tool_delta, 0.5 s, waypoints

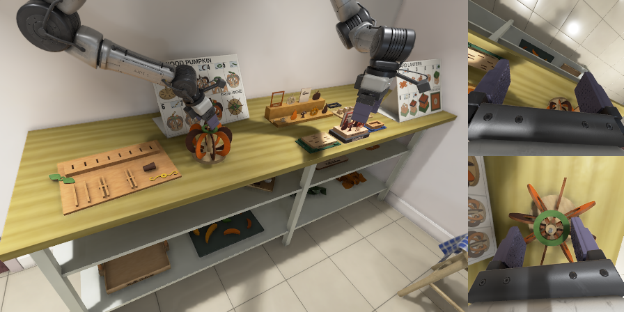R -63 408 770, 36 87 34, 66 1 -75, 66. L 387 275 623, 1 100 -6, -65 -4 -76, 94. Base. Camera 555, 4 59 81, 100 -7 0

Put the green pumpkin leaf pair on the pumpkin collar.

R396455430547473433500 L500501500 B500500500
